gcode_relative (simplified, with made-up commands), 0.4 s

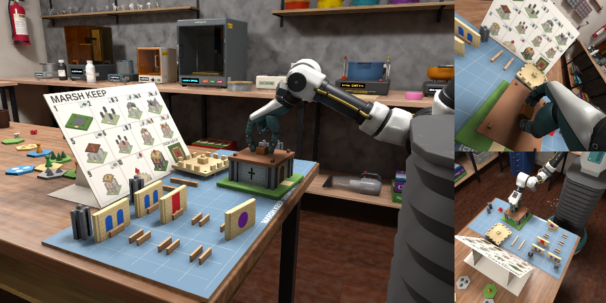R 501 -353 113, -1 -1 -100, 100 -8 -1, 35, tips 16 21 125, 24 71 125, 7 71 125, -10 41 57, -22 41 52. Base. Camera 184 507 357, 43 -86 -27, -90 -44 0

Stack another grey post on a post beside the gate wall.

G91 G1 X1.6 Y-4.6 Z26.4 A0.1 B0.1 C-1.0 S39.3
M100 (thumb) -1.1 2.0 0.0
M100 (index) 0.0 -1.0 0.0
M100 (middle) -1.1 -1.0 0.0
M100 (ring) 0.1 -0.1 2.9
M100 (little) -0.2 0.7 4.8
